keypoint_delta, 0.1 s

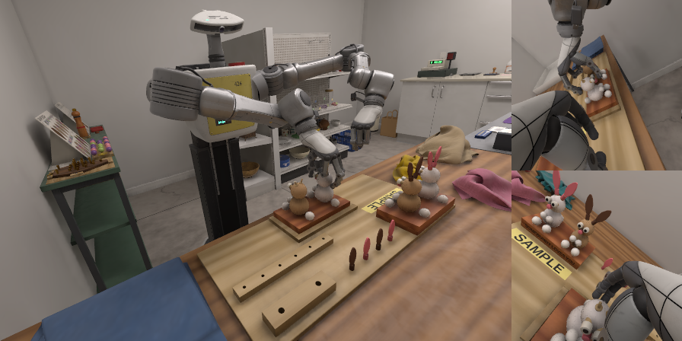R 175 325 660, -5 100 7, 60 8 -79, 66, tips 12 10 134, 25 92 135, 7 92 135, -11 44 72. L 337 296 810, 0 100 0, 66 0 75, 9, tips 17 -33 122, 18 -69 123, 7 -47 80, -11 -43 71. Base. Camera 441, -4 39 92, 100 9 0

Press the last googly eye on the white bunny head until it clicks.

R503497494486493504502502520t500500500i500500500m500501500r500500500 Lt499501500i500500500m500500500r500500500 B500500500
